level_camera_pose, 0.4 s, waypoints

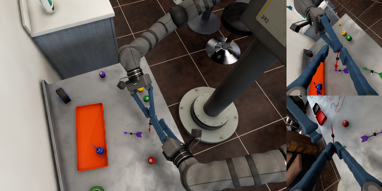R 38 752 276, 36 51 -78, -80 60 2, 0. L 65 706 227, -39 42 82, 67 74 -6, 30. Camera 884, 1 90 43, 100 -1 0
R510688319536551422420560502000 L516676307461542582567574494030

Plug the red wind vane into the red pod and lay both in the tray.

R513693305505564423412540527000 L518682294451548572560579488000
